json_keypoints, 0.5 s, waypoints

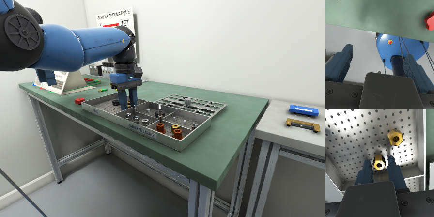R 473 -55 22, 0 0 -100, 100 -8 0, 29. L 342 296 99, 0 0 -100, 0 -100 0, 94. Base. Camera 131 -497 224, 72 60 -36, 64 -77 -2
{"right": {"points": [472.9, -54.7, 141.8, 448.5, -52.8, 21.7, 497.7, -56.5, 21.8]}, "left": {"points": [341.9, 295.9, 218.6, 342.1, 239.0, 98.6, 342.0, 353.0, 98.7]}, "base": [0.0, 0.0, 0.000]}

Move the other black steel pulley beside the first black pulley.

{"right": {"points": [473.3, -52.5, 169.7, 442.4, -50.1, 49.7, 504.6, -54.8, 49.8]}, "left": {"points": [342.0, 296.2, 218.6, 342.1, 239.1, 98.7, 342.0, 353.1, 98.6]}, "base": [-0.1, 0.0, 0.000]}
